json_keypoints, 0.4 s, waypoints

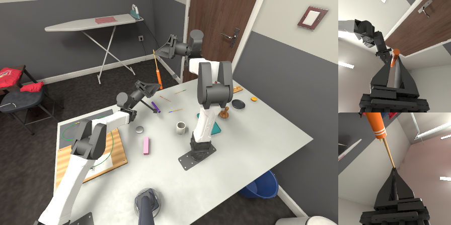R 494 -321 333, 69 71 12, -68 60 41, 3. L 431 -290 187, 9 -88 47, 88 -15 -44, 14. Camera -94 -40 642, 55 -33 -76, -52 -86 0
{"right": {"points": [410.7, -405.6, 318.3, 501.8, -327.4, 327.9, 486.3, -313.7, 337.3]}, "left": {"points": [420.9, -184.1, 131.0, 446.4, -292.2, 179.6, 416.5, -287.2, 194.6]}}

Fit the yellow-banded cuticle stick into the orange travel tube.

{"right": {"points": [405.8, -404.8, 308.9, 495.5, -325.1, 319.6, 481.6, -313.0, 327.5]}, "left": {"points": [421.4, -184.1, 131.0, 444.9, -291.8, 180.7, 418.6, -287.4, 193.8]}}
